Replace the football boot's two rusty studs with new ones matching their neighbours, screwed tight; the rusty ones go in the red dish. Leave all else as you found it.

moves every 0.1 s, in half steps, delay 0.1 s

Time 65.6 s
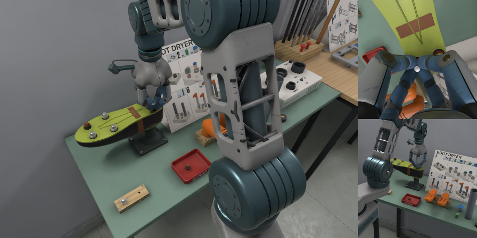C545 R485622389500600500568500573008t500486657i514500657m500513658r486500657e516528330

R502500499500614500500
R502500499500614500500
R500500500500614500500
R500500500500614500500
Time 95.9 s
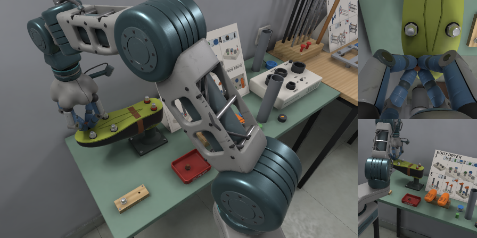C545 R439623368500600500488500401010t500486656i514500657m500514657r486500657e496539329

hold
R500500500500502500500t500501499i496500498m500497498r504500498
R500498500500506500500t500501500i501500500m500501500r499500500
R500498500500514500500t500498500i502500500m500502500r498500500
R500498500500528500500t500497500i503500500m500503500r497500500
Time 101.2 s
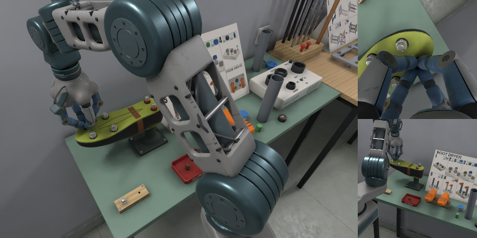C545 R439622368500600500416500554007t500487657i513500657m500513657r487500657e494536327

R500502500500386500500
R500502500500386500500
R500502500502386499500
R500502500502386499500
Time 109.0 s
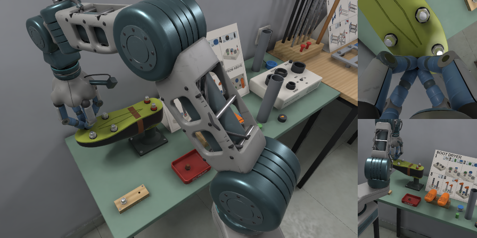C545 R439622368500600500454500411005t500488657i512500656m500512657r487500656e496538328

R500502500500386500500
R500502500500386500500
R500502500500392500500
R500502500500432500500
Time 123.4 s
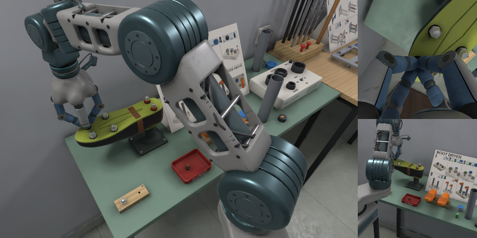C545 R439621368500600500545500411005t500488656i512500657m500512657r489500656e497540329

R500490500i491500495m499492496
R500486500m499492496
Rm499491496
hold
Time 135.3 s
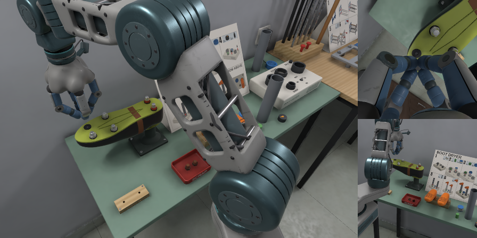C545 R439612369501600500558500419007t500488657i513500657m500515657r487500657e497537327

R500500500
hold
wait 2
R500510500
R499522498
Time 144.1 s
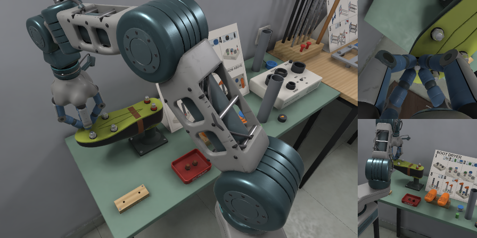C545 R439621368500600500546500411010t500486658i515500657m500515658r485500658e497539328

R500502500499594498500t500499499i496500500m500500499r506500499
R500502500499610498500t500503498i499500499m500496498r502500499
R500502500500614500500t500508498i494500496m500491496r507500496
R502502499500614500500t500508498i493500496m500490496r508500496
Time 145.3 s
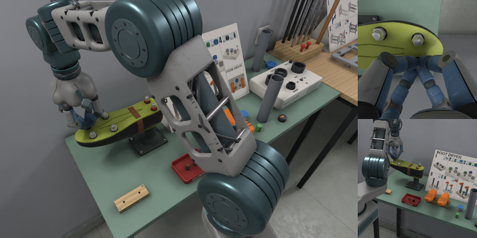C545 R439621368500600500407500536006t500488658i513500657m500513658r487500657e494535326

R498502501500614500500
R498502501500614500500
R498502501500614500500
R498502501500614500500
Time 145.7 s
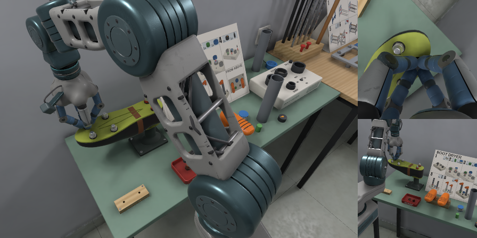C545 R439621368500600500464500593006t500488658i513500657m500513658r487500657e492534325

R498502501500614500500
R501502502500614500500e498498497
R501502502500614500500
R501500502500614500500
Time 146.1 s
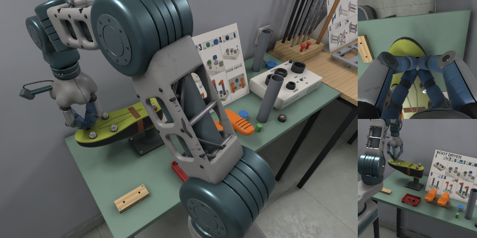C545 R439622368500600500545500589006t500488658i513500657m500513658r487500657e491533324

R501500502500616500500t500507496i494501497m500491495r506501496
R501502502500614500500
R501502502502614499500
R500500500502614499500
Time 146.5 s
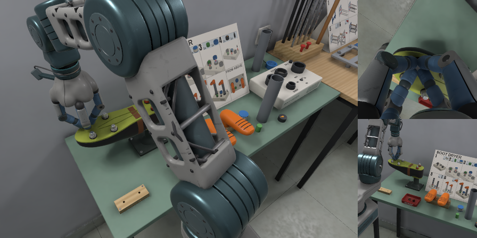C545 R439622368500600500596500527006t500488657i513500657m500513657r487500657e489533322

R500500500500608500500
R500500500500568500500
Ri495501498r506501498
R502500499502504499500
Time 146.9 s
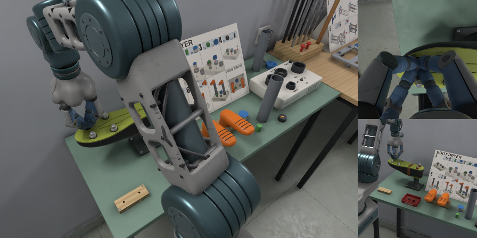C545 R439622368500600500597500476006t500488657i513500657m500513657r487500657e487532321

hold
R503500500500500500500
R503502500500496500500t500504499i497500499m500495498r503500499
R501502502500494500500t500501500i500500499m500501500r500500499
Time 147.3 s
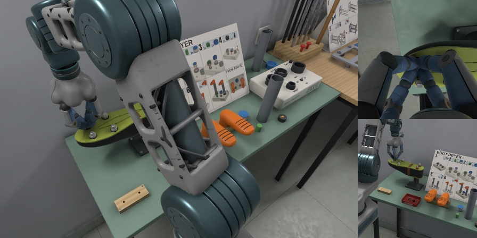C545 R439622368500600500597500477007t500488658i513500657m500514657r487500657e487532320

R501502502500490500500t500498500i502500500m500502500r498500500
R501502502500482500500t500496500i504500500m500504500r496500500
R502502499500456500500t500493499i506500500m500506500r494500500e510500510
R502502499500420500500t500493500i504500500r494500500
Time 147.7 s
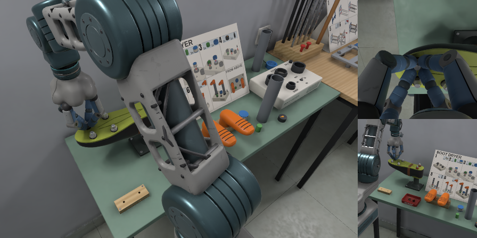C545 R439622368500600500600500493014t500484657i517500657m500517658r483500657e488532321

R501500502500396500500m500502500r497500500
R497498500500388500500t500499500i501500500
R499500498500386500500
R500500500500386500500
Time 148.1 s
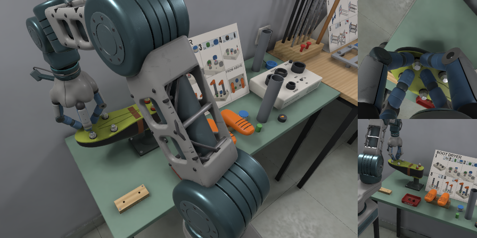C545 R439622368500600501575500566021t500480657i519500657m500519658r480500657e490533323

R501500502499386498500
R500500500499386498500
R500500500498386501500
R500498500498386501500
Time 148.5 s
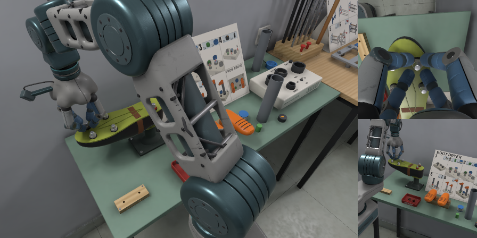C545 R439622368500600500501500600020t500480657i519500657m500519658r480500657e492534324

R500500500500386500500
R499502498500386500500
R500500500500386500500
R501498502500386500500
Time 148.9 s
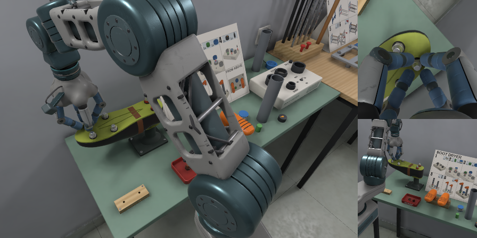C545 R439622368500600500427500568020t500480657i519500657m500519658r480500657e493534326

R500500500500386500500
R500500500500386500500e509510508
R500500500500386500500
R503500500500386500500
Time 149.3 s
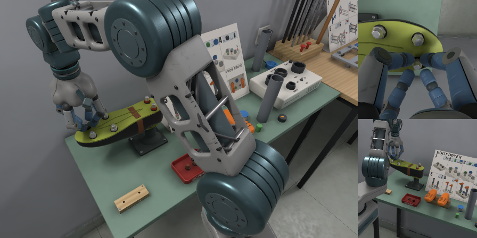C545 R439622368500600500400500491020t500480657i519500657m500519658r480500657e495536327

R500500500500386500500
R500500500500386500500
R500500500500386500500
R500500500500386500500
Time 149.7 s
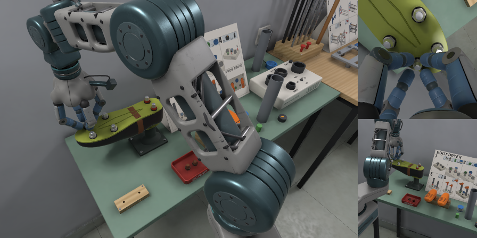C545 R439622368500600500448500414020t500480657i519500657m500519658r480500657e495537328

R499500498500386500500
R500500500501386502500
R500500500501386502500
R500500500500388500500
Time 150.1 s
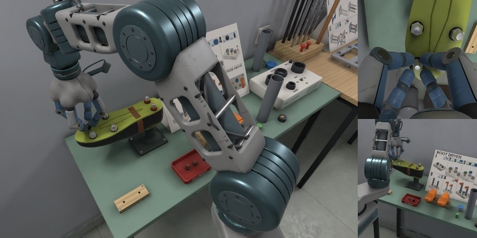C545 R439622368500600500519500402020t500480657i519500657m500519658r480500657e496538328

R500500500500412500500
R500500500500456500500
R500500500500488500500
R500500500
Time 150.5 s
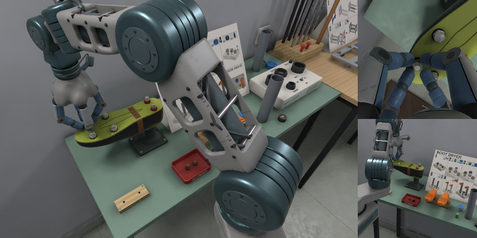C545 R439622368500600500556500417020t500480657i519500657m500519658r480500657e496539329

hold
Rt500505500i495500500m500495500r505500500
R500500500500504500500
R500500500500508500500t500505500m500495500r505500500
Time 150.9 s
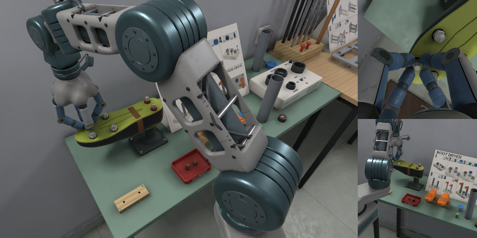C545 R439622368500600500554500416013t500484657i516500657m500516658r484500657e496539329

R500500500500514500500t500505500i495500500m500495500r505500500
R500500500500526500500t500499500i495500500m500499500r505500500
R500500500500560500500t500499500i495500500m500500499r501500500e503502500
R500502500500594500500t500504498i495500497m500493496r506500497
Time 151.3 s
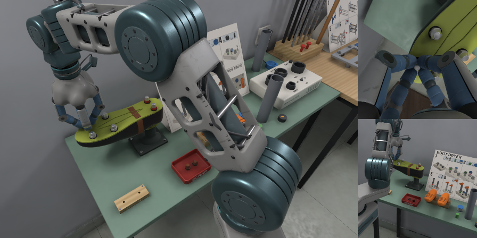C545 R439622368500600500534500406012t500484658i513500658m500515658r486500658e497539329

R500502500500610500500t500507497i493500495m500490495r508500495
R500502500500614500500
R500500500500616500500i493500496
R500500500500614500500
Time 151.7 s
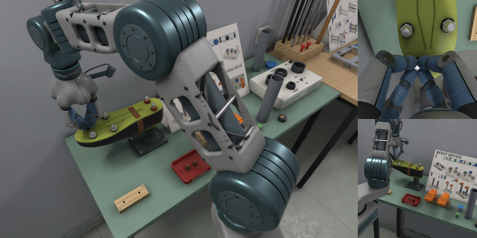C545 R439622368500600500454500411007t500487657i513500657m500513657r486500657e496537328

R500500500500614500500
R500500500500614500500
R500500500499614498500
R501500502499614498500e496500501
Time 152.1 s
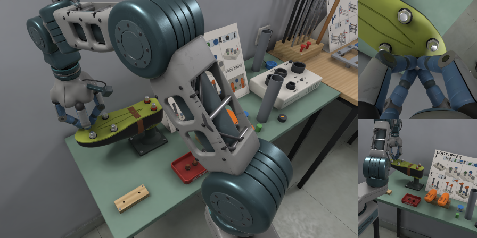C545 R439622368500600500401500485007t500487657i513500657m500513657r486500657e494536327

R501500502500614500500
R501500502500614500500
R500500500500616500500
R500500500500616500500
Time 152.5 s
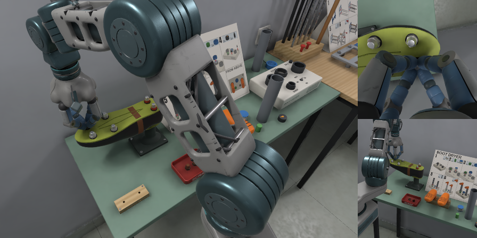C545 R439622368500600500423500563007t500487657i513500657m500513657r487500657e493535326

R501500502500614500500
R501500502500614500500
R501500502500614500500
R500500500500614500500
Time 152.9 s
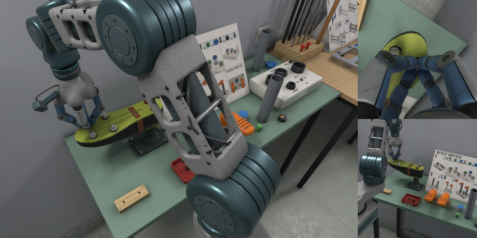C545 R439622368500600500495500600007t500487657i513500657m500513657r487500657e492534325

R500500500500614500500
R502500499500614500500
R502500499500614500500e498498497
R500500500500614500500
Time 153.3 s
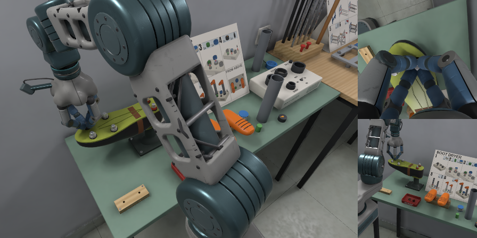C545 R439622368500600500563500578007t500487657i513500657m500513657r487500657e490533323

R500500500500614500500
R500500500500614500500
R502500499500614500500
R500500500502606499500
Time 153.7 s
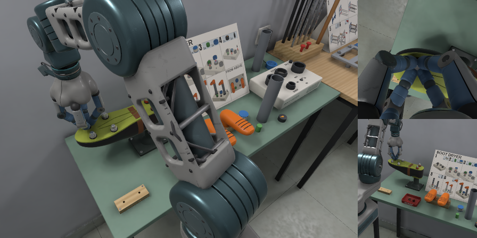C545 R439622368500600500600500496007t500487657i513500657m500513657r487500657e489532322

R500500500502568499500
hold
Ri494500497m501492496r507500497
hold
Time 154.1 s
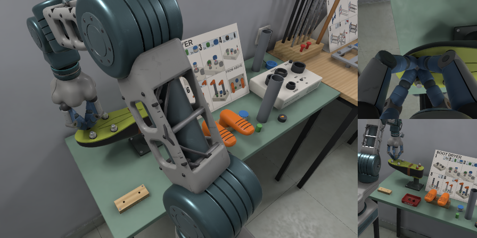C545 R439622368500600500597500475007t500487657i513500657m500513657r487500657e488532321

R500500500500500500500
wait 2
R500500500500496500500t500502499i497500499m501496498r503500498
R500500500500492500500t500499500i499500500m500499500r500500499
R500500500500486500500t500498500i502500500m500502500r498500500
R500500500500474500500t500496500i504500500m500504500r496500500
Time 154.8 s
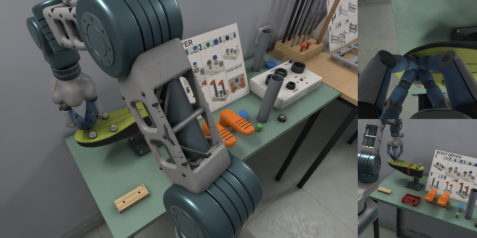C545 R439622368500600500598500481009t500486657i514500657m500514657r485500657e488532321

R500502500500440500500t500496500i504500500m500504500r496500500
R500502500500406500500i503500500
R500500500500388500500i503500500m500503500r498500500
R500498500500386500500t500499500
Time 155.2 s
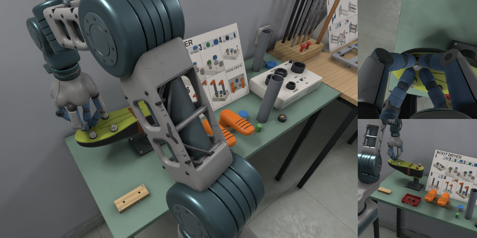C545 R439622368500600500596500530016t500482657i517500657m500517657r482500657e489533322

R500500500500386500500r499500500e515506514
R501500502498386501500i501500500
R503500500497386500500
R500500500500386500500
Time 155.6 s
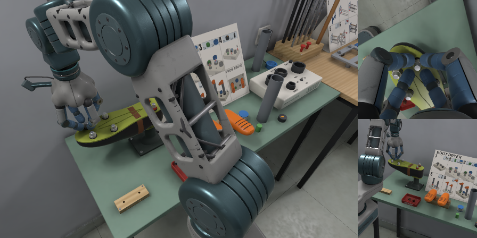C545 R439622369500600500532500595019t500481657i519500657m500519657r481500657e491534325

R499500498500386500500
R500500500500386500500
R501500502500386500500
R500500500500386500500
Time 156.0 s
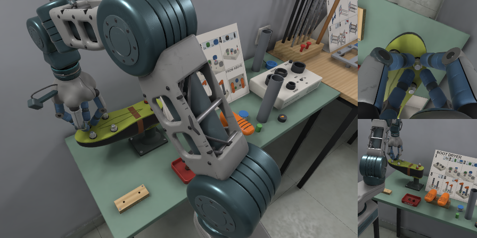C545 R439622368500600500451500587019t500481657i519500657m500519657r481500657e493534325

R500500500500386500500
R500500500500386500500
R500500500500386500500
R500500500500386500500
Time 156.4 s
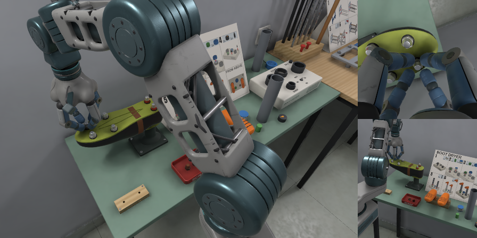C545 R439622368500600500405500532019t500481657i519500657m500519657r481500657e494535327

R500500500500386500500
R500500500500386500500
R500498500500386500500
R500500500502386499500
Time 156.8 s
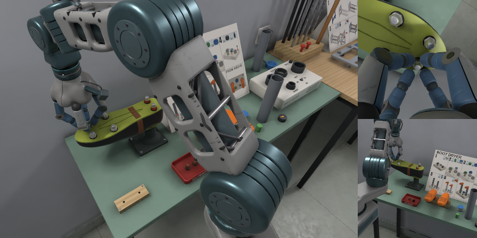C545 R439622368500600500413500452019t500481657i519500657m500519657r481500657e495537327

R500500500502386499500
R499500498500386500500e506510505
R500500500500388500500
R501500502500386500500
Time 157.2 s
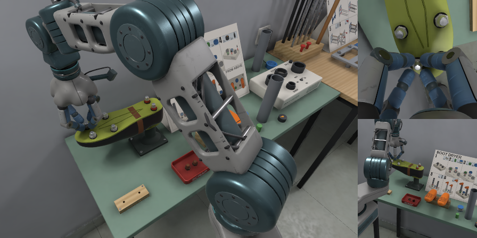C545 R439622368500600500477500403019t500481657i519500657m500519657r481500657e496538328

R500500500500386500500
R500500500500394500500
R502500499500432500500
hold
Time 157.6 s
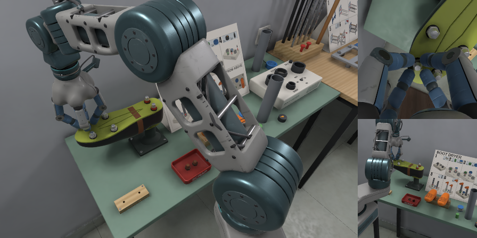C545 R439622368500600500552500414019t500481657i519500657m500519657r481500657e496539329

hold
hold
R501498502500504500500t500504500i495500500m500496500r505500500
R501500502500508500500
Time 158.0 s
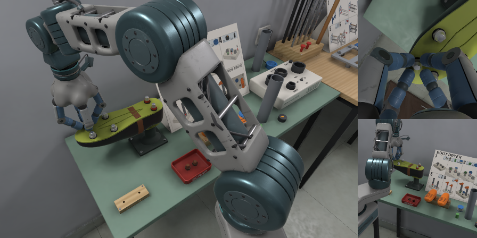C545 R439622368500600500555500416017t500482657i518500657m500518657r481500657e497539329

R498500501500514500500i495500500m500496500r505500500
R500500500500526500500t500504500i495500500m500496500r505500500
R500500500500560500500i495500500m500496500r499500500
R500500500500594500500t500500501i499500500m500499500r501500500
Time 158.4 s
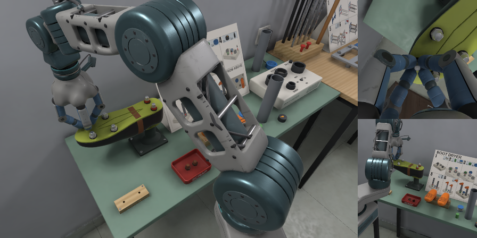C545 R439622369500600500534500406009t500486657i513500658m500515658r485500658e496539328

R500502500500612500500t500502498i494500497m500494497r508500496
R500502500500614500500t500504497i493500495m500492495r510500495e500498500
R500500500500614500500
R500500500500614500500r508500496
